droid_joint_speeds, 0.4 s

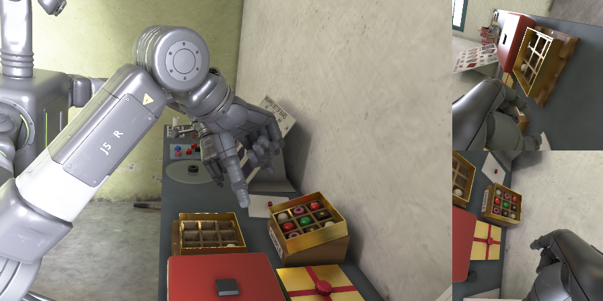R joints 76 68 -25 97 85 -90 -44, 499 -422 328, 44 -29 -85, 56 83 0, 72, tips 15 -12 123, 16 105 124, 6 44 75, -10 40 66, -21 39 60. L joints 91 41 -89 100 97 -42 -57, 531 49 101, 47 -11 -88, 19 98 -2, 16, tips 15 -25 124, 15 -68 125, 6 -44 74, -9 -40 66, -21 -39 60. Torso joints 233. Base. Camera 362 -855 542, 18 92 -35, 98 -16 8

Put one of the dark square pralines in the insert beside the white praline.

[0.00, 0.00, 0.00, 0.00, 0.00, 0.00, 0.00, 0.25, 0.000, 0.000, 0.000, 0.000, 0.000, 0.000, 0.000, 0.000, 0.000, 0.000, 0.000, 0.000, 0.000, 0.000, 0.000, 0.02, 0.67, -0.06, 0.36, -0.62, 0.08, 0.85, 0.83, 0.000, 0.000, 0.000, 0.000, 0.000, 0.000, 0.000, 0.000, 0.000, 0.000, 0.000, 0.000, 0.000, 0.000, 0.000, 0.000, 0.000, 0.000, 0.000]
